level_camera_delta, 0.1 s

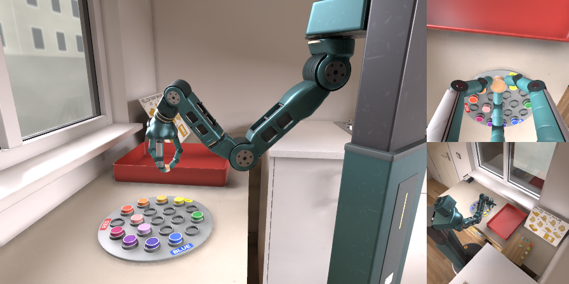R -158 307 807, 1 100 1, 85 0 -53, 24, tips 0 -20 152, 19 11 152, -17 10 152. Base. Camera 1239, 0 27 96, 100 1 0

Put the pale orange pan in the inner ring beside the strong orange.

R487512448499487501485t500511496i487492494m513493494 B500500500
